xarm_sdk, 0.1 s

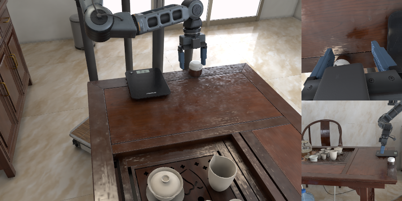R 229 515 108, 10 17 -98, 73 -68 -5, 86. Camera 1133 871 655, -67 -42 -62, -53 85 0
arm.set_servo_cartesian([229.4, 514.7, 107.9, -177.1, -11.2, 46.3])
arm.set_gripper_position(777)

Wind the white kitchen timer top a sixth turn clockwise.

arm.set_servo_cartesian([177.7, 503.1, 102.9, -179.1, -4.6, 43.8])
